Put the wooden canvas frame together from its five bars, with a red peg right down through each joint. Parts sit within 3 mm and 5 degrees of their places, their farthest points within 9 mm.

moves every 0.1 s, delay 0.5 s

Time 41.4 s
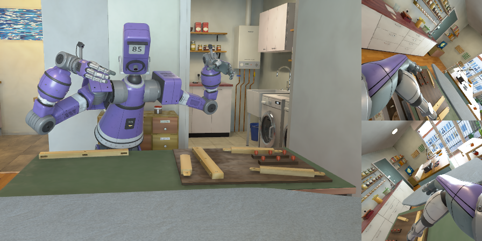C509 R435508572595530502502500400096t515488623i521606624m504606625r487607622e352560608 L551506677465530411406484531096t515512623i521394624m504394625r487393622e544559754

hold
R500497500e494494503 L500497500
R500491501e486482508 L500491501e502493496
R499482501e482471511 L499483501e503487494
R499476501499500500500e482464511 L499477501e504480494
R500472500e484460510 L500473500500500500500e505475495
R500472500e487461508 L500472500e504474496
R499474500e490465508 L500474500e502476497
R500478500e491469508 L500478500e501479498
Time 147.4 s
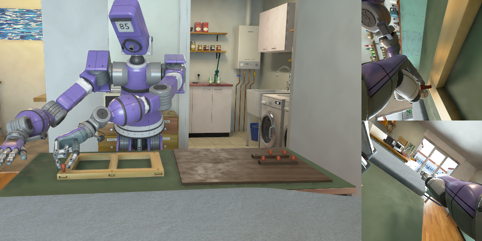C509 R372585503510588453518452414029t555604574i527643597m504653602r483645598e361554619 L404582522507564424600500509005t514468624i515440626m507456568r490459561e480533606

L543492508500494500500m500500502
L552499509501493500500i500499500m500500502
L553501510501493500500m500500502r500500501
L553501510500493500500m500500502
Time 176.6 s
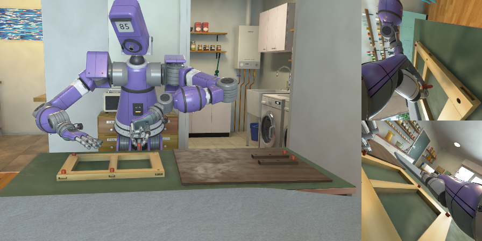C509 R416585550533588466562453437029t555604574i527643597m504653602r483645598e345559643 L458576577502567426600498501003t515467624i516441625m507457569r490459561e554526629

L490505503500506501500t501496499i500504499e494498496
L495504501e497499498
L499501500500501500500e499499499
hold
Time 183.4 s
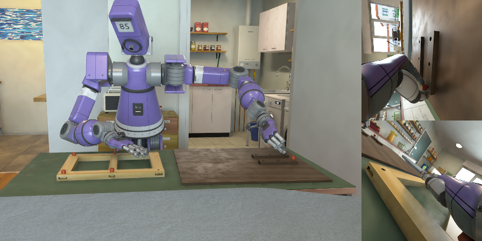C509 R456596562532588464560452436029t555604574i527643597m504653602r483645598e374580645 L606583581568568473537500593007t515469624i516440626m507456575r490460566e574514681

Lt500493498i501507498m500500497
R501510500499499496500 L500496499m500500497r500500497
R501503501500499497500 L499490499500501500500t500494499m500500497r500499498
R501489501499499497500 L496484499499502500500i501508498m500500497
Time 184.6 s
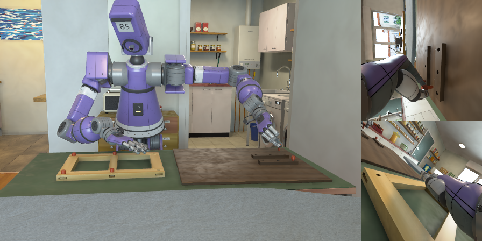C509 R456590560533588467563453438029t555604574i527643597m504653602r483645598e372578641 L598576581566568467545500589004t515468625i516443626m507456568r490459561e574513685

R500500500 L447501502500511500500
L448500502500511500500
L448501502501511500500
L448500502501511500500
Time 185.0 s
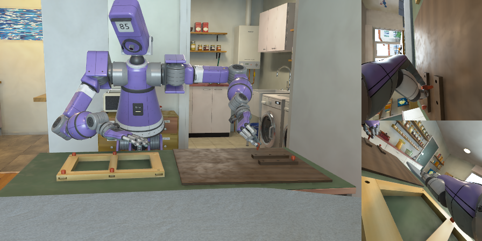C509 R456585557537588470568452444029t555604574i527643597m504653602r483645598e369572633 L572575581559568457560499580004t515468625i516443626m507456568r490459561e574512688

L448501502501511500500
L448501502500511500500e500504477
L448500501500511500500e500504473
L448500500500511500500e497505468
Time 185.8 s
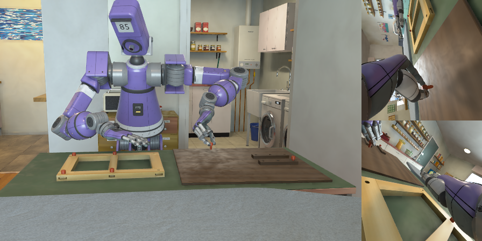C509 R456585557537588469567452444029t555604574i527643597m504653602r483645598e369572633 L529575582544568441581498558004t516468624i516443626m507456568r490459560e574515678

L451501499501510500500e484506459
L455501502500510500500e484504464
R500500500 L462503504500511500500
L471504506500511500500
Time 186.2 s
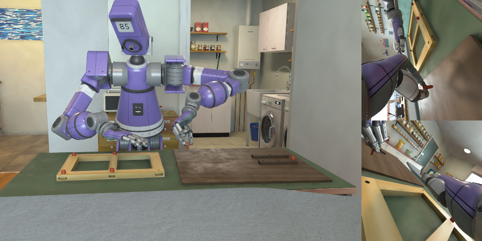C509 R456585557537588470567452444029t555604574i527643597m504653602r483645598e369572633 L502576581532568434591497542004t516468624i516443626m507456568r490459560e571519658

L479505507500511500500
L486505507501509500500
L491505507501507501500
hold
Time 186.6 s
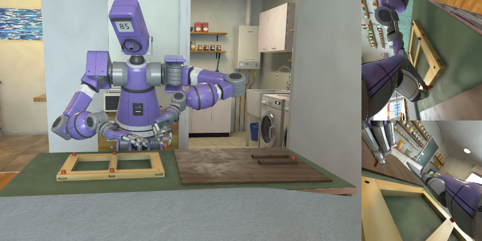C509 R456585557537588470567452444029t555604574i527643597m504653602r483645598e369572633 L482576581522568430596497527004t516468624i516443626m507456568r490459560e564522642

L500501502500501500500
L500500500
hold
hold
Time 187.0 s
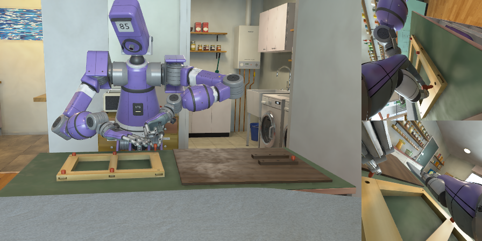C509 R456585557537588470567452444029t555604574i527643597m504653602r483645598e369572633 L475578584513569428599497515004t516468624i516443626m507456568r490459560e562523639

L500501498
L499503497
L499504498
L500504499
L500504500
L500503500
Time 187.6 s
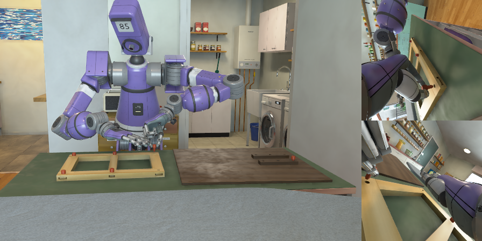C509 R456585557537588470567452444029t555604574i527643597m504653602r483645598e369572633 L474579584512569428599497513004t516468624i516443626m507456568r490459560e562523639

L500502500
hold
hold
L500502500t501495499i501505499
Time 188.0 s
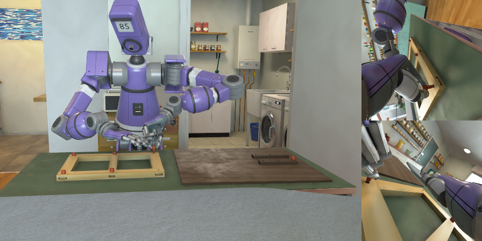C509 R456585557537588470567452444029t555604574i527643597m504653602r483645598e369572633 L474580584512569428599497513004t516468624i516443626m507456568r490459560e562524639

Lt500498500i500502500
Lt500501500i500499500
L500501500t501502500
L500498500t501502500i500498500
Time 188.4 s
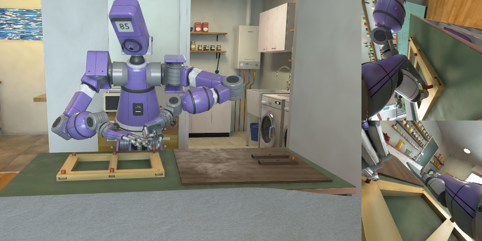C509 R456585557537588470567452444029t555604574i527643597m504653602r483645598e369572633 L474581584512568428599497513004t515468624i516443626m507456568r490459560e562525639

L500492499t501503500i500498500
L501483496500499500500t500505500i499493499m500500501r500500501
L506478494500498500500t500510500i499488499m500500502r500501503
L521483492499495500500t500507500m500501503r500501504
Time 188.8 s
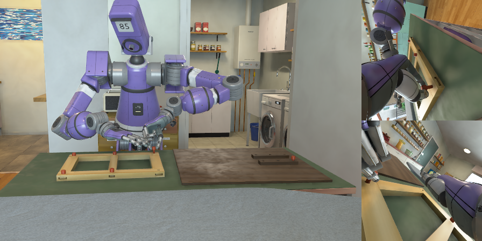C509 R456585557537588470567452444029t555604574i527643597m504653602r483645598e369572633 L474581584512568428599497513005t514469625i516442627m507456568r490459560e561525639

L536490491499492500500t500502500i500494500m500501504r500501504e515488525
L547496492499490500500e517489533
L551500494499490500500r500500502
L552501493499490499500m499499501
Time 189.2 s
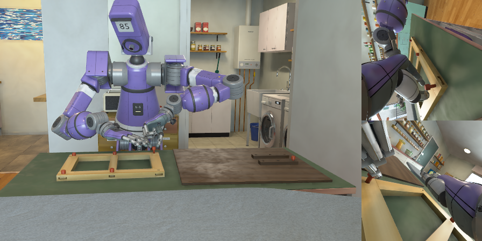C509 R456585557537588470567452444029t555604574i527643597m504653602r483645598e369572633 L475576583512569428599497514012t515474625i515437626m507456569r490459561e562521639

L552502492499490499500
L551502491499490500500
L552502490499490500500m500500501
L552501489499490499500
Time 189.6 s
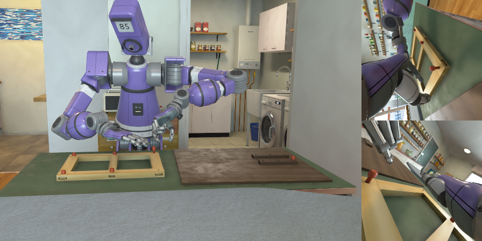C509 R456585557537588470567452444029t555604574i527643597m504653602r483645598e369572633 L488572580520568429597497524020t515478625i515429626m507457573r490460565e567517648

L551501490500490499500
L551501490500490500500
R501500500 L552501490499490500500
R505500502500499500500 L551502490499490500500
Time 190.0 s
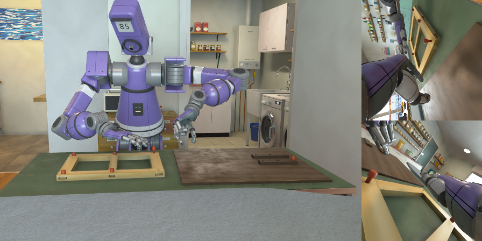C509 R456585557537588470567452444029t555604574i527643597m504653602r483645598e369572633 L515573576532567432592497540020t515477625i515429626m506456574r490460566e573515667

R510500505500497500500 L551502490499490499500
R520500510500494500500 L551501490499490499500
R530499515500491500500 L552501489499489500500
R537499519500489500500 L552501489499489500500
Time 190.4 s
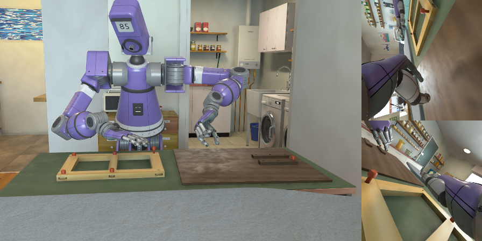C509 R456585557537588470567452444029t555604574i527643597m504653602r483645598e369572633 L535573572540566437586497552020t515477625i515429626m506457574r490460566e574515673

R541499521500488500500 L552502489499490499500
R542499522500488500500 L551501490499491499500
R543499522500488500500 L552501490499490500500
R542499522500488500500 L549501490499490500500e500499485
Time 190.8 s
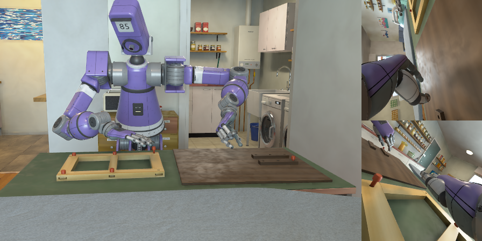C509 R461585559538588471570452447029t555604574i527643597m504653602r483645598e371572632 L557574568550565443577498564020t515477625i515429626m506457574r490460566e574514676

R540500521500489500500 L545502491499490499500e498499484
R535505518500490500500 L539504492499490499500e498501482
R529510515500492500500 L531509494499490500500
R516512508500495499500 L521507495499492500500
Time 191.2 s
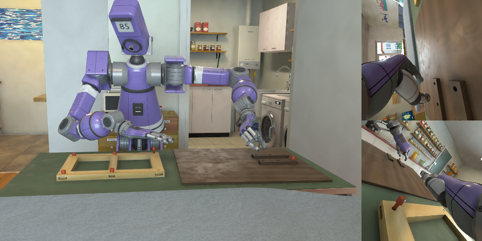C509 R479585568542588478578452460029t555604574i527643597m504653602r483645598e380573628 L581575564558564450566498575020t515477625i515429626m506457574r490460566e574515674

R506511503500498499500 L513507497499493499500
R500508500 L506504499
hold
hold
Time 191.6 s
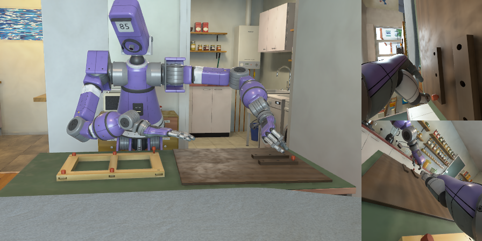C509 R498586579545588486585453475029t555604574i527643597m504653602r483645598e393572623 L603577560566564460552500585020t515477625i515429626m506457574r490460566e573515665

hold
R499506500 L500504500t500497500i500504500
R499511500 L500508501501500500500t500495500i500506500
R500514500 L500509501t500495500i500506500
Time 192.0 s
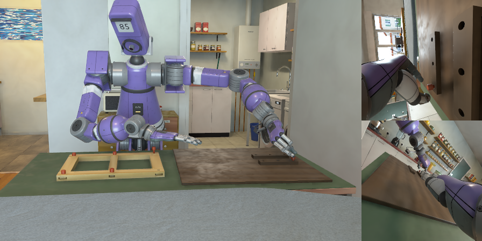C509 R501590580546588488585452477029t555604574i527643597m504653602r483645598e394573624 L607579559569563464546500589020t515477625i515429626m506457574r490460566e572517663

R500514500 L501507501t500495500i500506500
R500512501500500499500 L501505501t499495500i500506500
R501511501500500498500 Lt499496500i500507500
R501515500499500497500 Lt500496500i501507500
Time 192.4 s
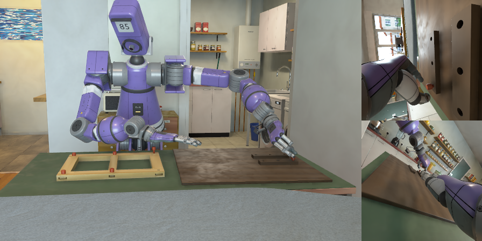C509 R500593580546588488585452477029t555604574i527643597m504653602r483645598e393573625 L608581559569563465546500589016t515475625i515432626m506457574r490460566e572518663

R502517500499500496500 Lt500495500i501507500
R501517500499500495500 Lt500499499i500503499
R501515500499500494500 Lt501495498i501506497m500500498r500500499
R500517501 Lm500500497r500500497
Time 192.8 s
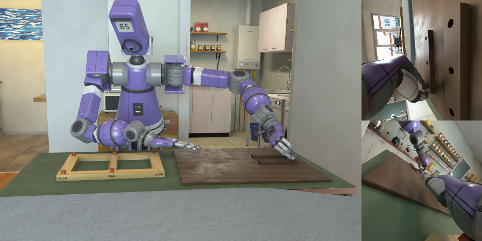C509 R501597580546588487585452477029t555604574i527643597m504653602r483645598e393574626 L608583560569563465545500589006t515469625i515439626m506457574r490460566e572519663

R501516503501498495500 Li501506498m500500497
R501510504501497496500 L500496498t500496499m500500497r500500497
R500502503501498498500 L499490498m500500497r500499498
R500488504500497498500 L496485498500502500500r500499498
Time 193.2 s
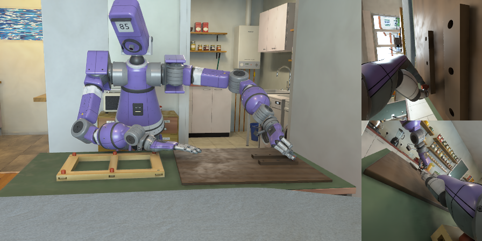C509 R501599579548586484584450478029t555604574i527643597m504653602r483645598e394575627 L608583560569563465546500589004t515468624i516442626m506457574r490460566e572519663

R498475504501498497500 L489482497500504500500
R484472499500502497500 L472487493500506500500
R470479496500505498500 L457495490500507500500
R458487494500508499500 L448499488500508499500
